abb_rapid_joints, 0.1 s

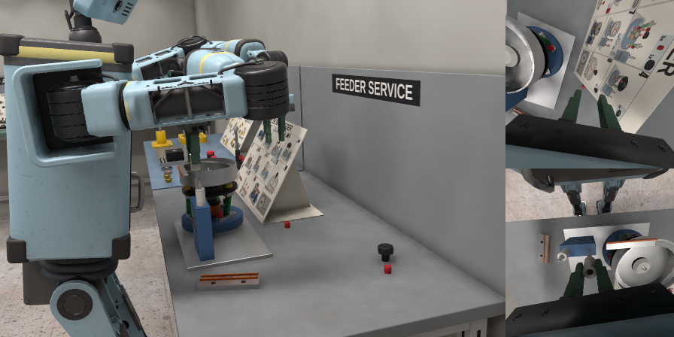R joints 100 17 -82 132 -82 95 -74, 229 -32 246, -1 0 -100, -15 99 1, 21. L joints 115 25 -107 89 106 -81 -21, 483 116 245, 0 0 -100, 99 15 0, 31. Torso joints 515. Base. Camera 101 -1165 494, 23 94 -24, 97 -25 -6
T_ROB_R: MoveAbsJ [99.8,17.3,-81.7,131.7,-82.4,95.0,-73.9], vmax, fine, tool0;
T_ROB_R: g_MoveTo 20.7;
T_ROB_L: MoveAbsJ [115.5,25.0,-107.1,89.2,106.4,-81.1,-21.2], vmax, fine, tool0;
T_ROB_L: g_MoveTo 30.8;
Set_torso [515.1];
Set_base [0.0,0.0,0.0];

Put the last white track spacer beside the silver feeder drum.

T_ROB_R: MoveAbsJ [99.2,17.4,-82.4,131.9,-83.5,94.7,-73.9], vmax, fine, tool0;
T_ROB_R: g_MoveTo 0.4;
